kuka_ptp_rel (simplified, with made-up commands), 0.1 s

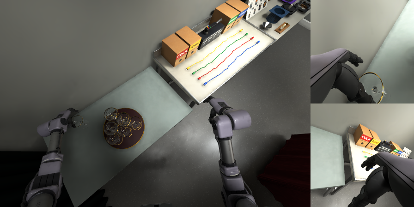R joints -8 16 127 11 -80 10, 420 -320 339, 0 0 -100, 100 0 0, 96, tips 15 -8 124, 26 102 125, 5 103 125, -11 40 66, -27 38 60. L joints 8 33 61 45 -38 -16, 467 564 149, 0 0 -100, -99 -11 0, 96, tips 15 12 123, 26 -106 124, 5 -107 125, -11 -40 66, -27 -37 59. Torso joints 698. Base. Head -3 69. Camera 216 -3 1011, 36 -2 -93, -5 -100 0

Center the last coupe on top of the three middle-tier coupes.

R: GRIP(96.0)
L: PTP_REL {A1 0.09, A2 0.06, A3 -0.81, A4 0.29, A5 0.56, A6 -0.09}
